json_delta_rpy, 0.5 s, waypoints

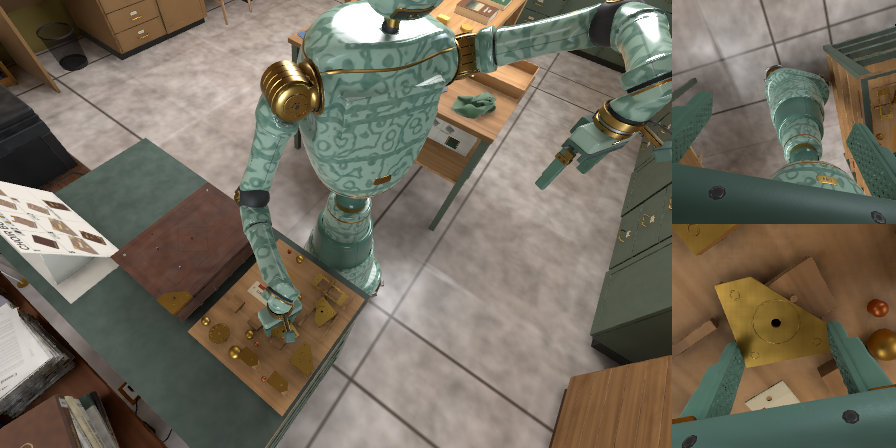R 356 -409 31, 5 -9 -99, 17 -98 10, 67. L 444 194 547, 1 0 -100, 0 -100 0, 110. Base. Camera 638 -447 1008, -46 29 -84, 41 91 8

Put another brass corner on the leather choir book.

{"right": {"position": {"x": -17.6, "y": 3.2, "z": 33.2}, "rotation": {"roll": 0.8, "pitch": -0.2, "yaw": -5.7}, "grip": 0.52}, "left": {"position": {"x": 0.3, "y": -0.2, "z": -0.1}, "rotation": {"roll": -0.1, "pitch": -0.1, "yaw": 0.0}}, "base": {"forward": 0.0, "left": -0.1, "turn_left": 0.0}}
